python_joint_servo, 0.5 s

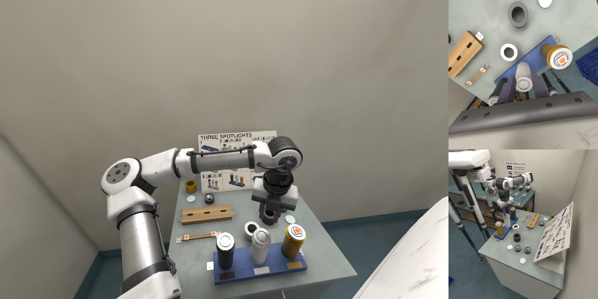R joints -8 102 70 126 -111 -98 -73, 433 -302 1081, 0 -1 -100, -75 -67 1, 31. Torso joints 671. Base. Camera 249 -44 1486, 75 -42 -51, -49 -87 0
arm.servo_j([-0.148, 1.780, 1.221, 2.205, -1.944, -1.711, -1.279])
arm.gripper.move(0.031)
torso.move(0.671)
base.move(0.000, 0.000, 0.000)

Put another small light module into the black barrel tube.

arm.servo_j([-0.450, 1.727, 1.249, 2.252, -1.894, -1.717, -0.262])
